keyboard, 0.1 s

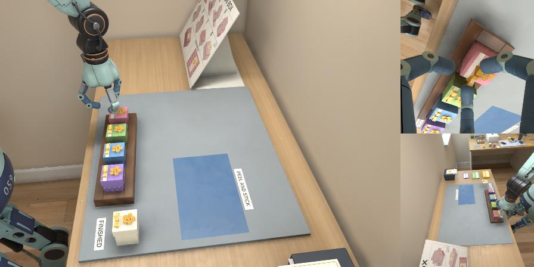R -253 578 769, 1 100 0, 99 -1 12, 35, tips 0 -25 132, 23 13 132, -23 13 132. Base. Camera 673, 1 66 75, 100 -1 0

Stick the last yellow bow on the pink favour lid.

> f1 x2
